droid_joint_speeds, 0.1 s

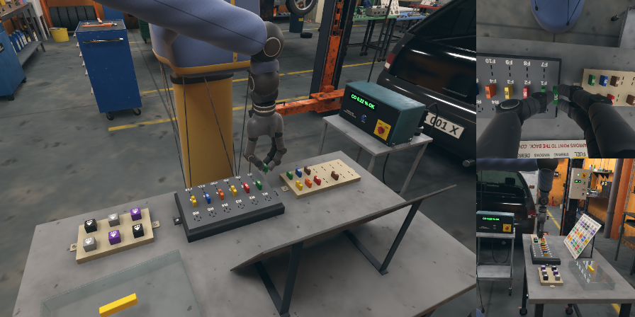R joints 98 27 -115 114 -64 -2 87, 654 -49 121, 1 7 -100, 2 100 7, 2, tips 0 -13 175, 15 11 177, -15 12 177. Torso joints 828. Base. Camera 1257 -404 620, -75 33 -57, 40 92 0

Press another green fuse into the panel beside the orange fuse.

[0.05, 0.43, -0.09, 0.25, -0.01, -0.07, -0.21, 1.00, 0.000, 0.000, 0.000, 0.000, 0.000, 0.000, 0.000, 0.000, 0.000, 0.003, 0.000, 0.000, 0.00]
